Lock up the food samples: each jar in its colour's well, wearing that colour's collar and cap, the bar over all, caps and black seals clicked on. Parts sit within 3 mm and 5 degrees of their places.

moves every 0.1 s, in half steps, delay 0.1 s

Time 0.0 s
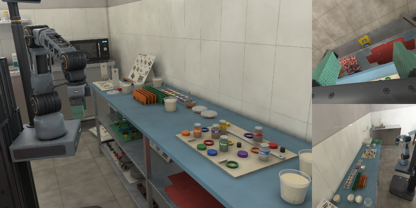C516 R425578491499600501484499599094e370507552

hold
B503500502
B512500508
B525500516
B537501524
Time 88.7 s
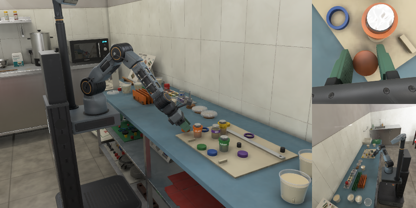C516 R535629578564577498497500400043e450532613

R512438484500478500500
R516454479500472500500
R517470475500468500500
R518480473500466500500
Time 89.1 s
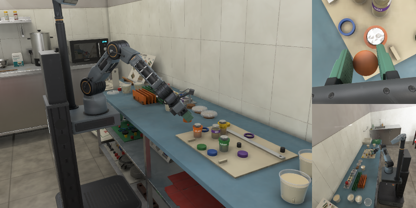C516 R538617574564577509514500401043e449533610

R517492475500466500500
R515504476500468500500
R511512481500476500500
R506516490498488499500
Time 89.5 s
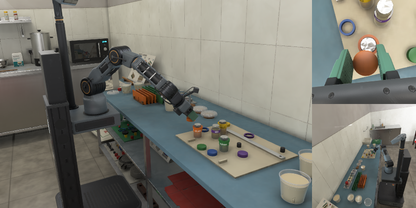C516 R542616568559577525539500408043e452542604

R503514497
hold
hold
hold
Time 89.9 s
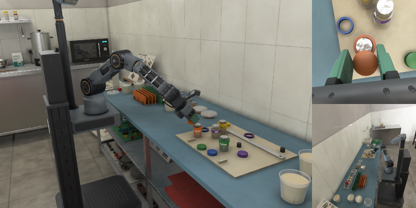C516 R542618568559577525540500408043e453543603

R509500505
R521502510
R532506515
R535510517
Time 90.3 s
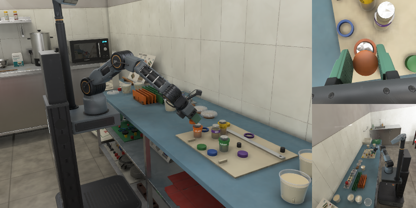C516 R546619570559577526540500408043e455545604

R525516511
R512522505
R503524500
R500526500
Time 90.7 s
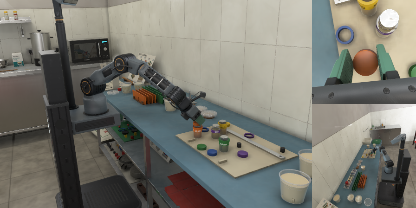C516 R549623571559577526540500408043e457549604

R500524500
R500524500
R500524500
hold
R500514500
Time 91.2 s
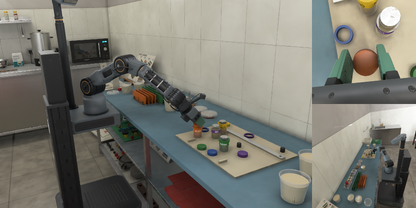C516 R549624571560576525540499408043e458549603

R500506500
R500504500
hold
hold
R499490502
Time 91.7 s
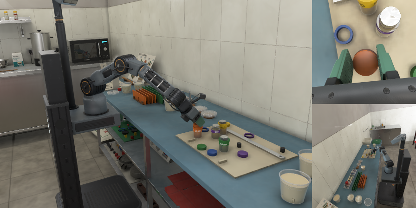C516 R549624571559576526540500408043e458549603

R499474507
R498454530500496500500
R493446557500492500500
R489452583500490500500
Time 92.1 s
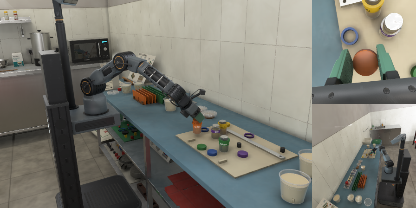C516 R548615579558577527543499410043e455542607

R487464600500488500500
R486472607502486501500
R486476607502486501500
R486478607500486500500
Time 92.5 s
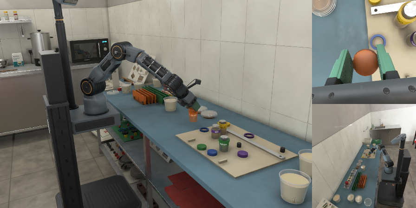C516 R546609599556577532550500414043e451531618

R487478610500486500500
R487478610502486501500
R488480609502486501500
R488482609500486500500
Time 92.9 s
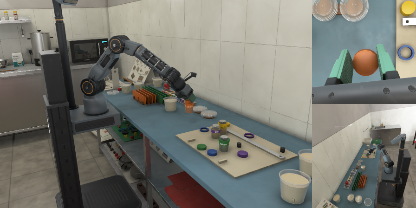C516 R543605622552577538559500419043e447524628

R485482609500486500500
R485484609500486500500
R486484607500486500500
R488486609502486501500
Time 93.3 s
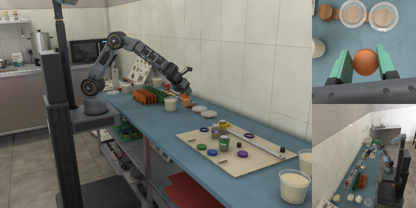C516 R540602645548577542567499425043e444520637

R487486610503486500500
R487488610501486498500
R485490609500486500500
R485492609500486500500
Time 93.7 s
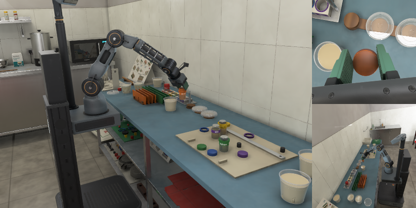C516 R536599672543577547575500433043e441518645

R485494609502486501500
R485494609502486501500
R487496610500486500500
R487500610501486498500
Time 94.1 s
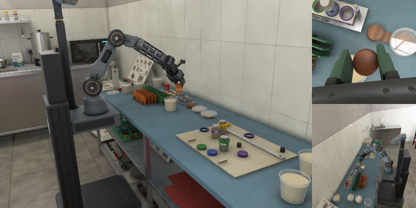C516 R533598692538577551580500440043e441518652

R485502609501486498500
R486504607500486500500
R485506609500486500500
R485508609502486501500
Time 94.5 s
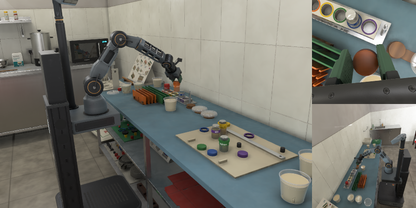C516 R530599716533577555586500449043e444521661

R485510609502486501500
R486514607500486500500
R486516607501486498500
R486516607501488498500
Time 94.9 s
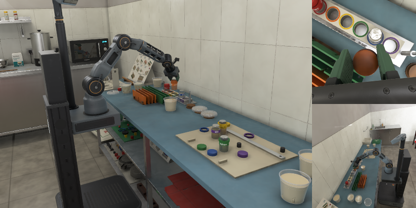C516 R527602739527577558591500458043e447528671

R486518607500488500500
R486518607500486500500
R486516607503486500500
R486518604503486500500
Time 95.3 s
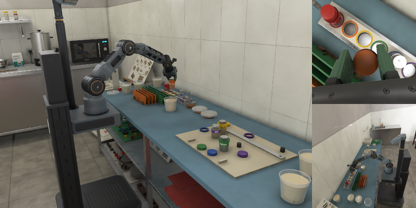C516 R524607765520577561595500468043e451538683

R487524600500488500500
R489530583500490500500
R492534562501492498500
R498530533
